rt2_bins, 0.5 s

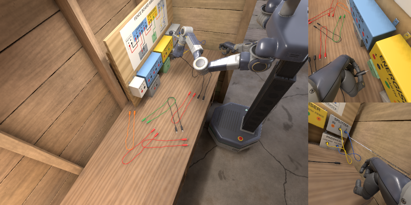R 328 -232 81, 53 -9 -85, 68 -55 48, 11, tips 17 29 106, 18 65 108, 6 43 74, -10 40 66, -21 39 60. L 652 41 191, 43 -44 -79, -1 -88 48, 1, tips 19 -35 106, 18 -57 108, 6 -45 63, -10 -43 56, -22 -42 51. Base. Camera 201 1015 1047, 37 -46 -81, -88 -44 -16

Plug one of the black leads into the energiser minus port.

0 128 128 128 128 128 128 227 128 128 128 128 128 128 128 128 128 128 128 128 128 128 128 143 129 124 127 128 131 255 127 129 129 128 127 129 128 128 128 128 128 128 128 128 128 128 128 128
